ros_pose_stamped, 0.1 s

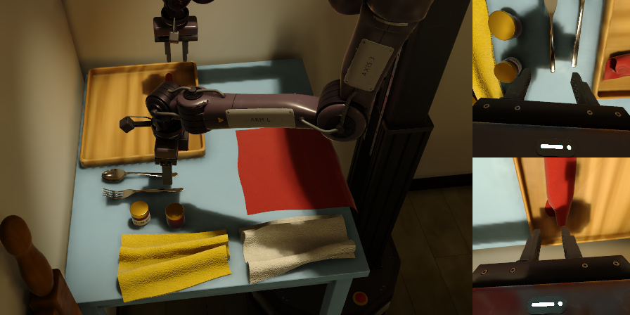R 428 -267 133, 5 -10 -99, 100 1 5, 32. L 465 93 92, 7 0 -100, -13 -99 -1, 64. Base. Camera 405 903 1039, -8 -65 -75, -99 12 0
right_pose: {position: {x: 0.4277, y: -0.2668, z: 0.1328}, orientation: {x: 0.704, y: 0.708, z: -0.019, w: 0.055}}
right_gripper: {position: 0.0320}
left_pose: {position: {x: 0.4649, y: 0.0932, z: 0.0916}, orientation: {x: -0.997, y: 0.067, z: -0.033, w: 0.002}}
left_gripper: {position: 0.0642}
base: {forward: 0.0000, left: 0.0000, turn_left: 0.000}

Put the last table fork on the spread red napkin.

right_pose: {position: {x: 0.4278, y: -0.2668, z: 0.1326}, orientation: {x: 0.704, y: 0.708, z: -0.019, w: 0.054}}
left_pose: {position: {x: 0.5020, y: 0.0914, z: 0.0797}, orientation: {x: -0.999, y: 0.023, z: -0.041, w: -0.001}}
left_gripper: {position: 0.0612}
base: {forward: 0.0001, left: -0.0001, turn_left: 0.000}
